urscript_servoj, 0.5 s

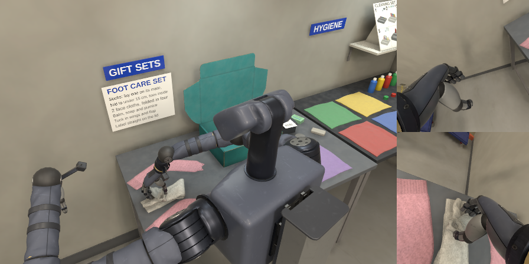R joints 72 9 -92 74 -109 55 -172, 542 75 849, -10 -17 -98, 50 85 -20, 56, tips 15 12 124, 21 83 125, 4 83 126, -13 83 122, -28 87 110. L joints 41 74 -24 106 65 -78 29, 529 437 1069, 0 0 -100, -99 -11 0, 60, tips 15 -10 124, 21 -84 126, 4 -85 125, -13 -85 122, -28 -87 109. Torso joints 720. Base. Camera -282 430 1809, 66 -48 -58, -61 -79 -3
servoj([1.2531, 0.1646, -1.6017, 1.2905, -1.9097, 0.9646, -3.0054]) # right
rq_move(105) # right
set_thumb([0.015, 0.012, 0.124]) # right
set_index([0.021, 0.083, 0.125]) # right
set_middle([0.004, 0.083, 0.126]) # right
set_ring([-0.013, 0.083, 0.122]) # right
set_little([-0.028, 0.087, 0.110]) # right
servoj([0.7197, 1.2915, -0.4242, 1.8581, 1.1282, -1.3605, 0.5084]) # left
rq_move(96) # left
set_thumb([0.015, -0.010, 0.124]) # left
set_index([0.021, -0.084, 0.126]) # left
set_middle([0.004, -0.085, 0.125]) # left
set_ring([-0.013, -0.085, 0.122]) # left
set_little([-0.028, -0.087, 0.109]) # left
set_torso([0.720])
set_base([0.000, 0.000, 0.0000])

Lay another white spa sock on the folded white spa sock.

servoj([1.2982, 0.2248, -1.5678, 1.3994, -1.9086, 0.9694, -2.9650]) # right
rq_move(64) # right
set_thumb([0.015, 0.004, 0.124]) # right
set_index([0.021, 0.090, 0.125]) # right
set_middle([0.004, 0.091, 0.126]) # right
set_ring([-0.013, 0.091, 0.122]) # right
set_little([-0.027, 0.092, 0.108]) # right
rq_move(95) # left
set_thumb([0.015, -0.009, 0.124]) # left
set_base([0.000, 0.000, 0.0003])
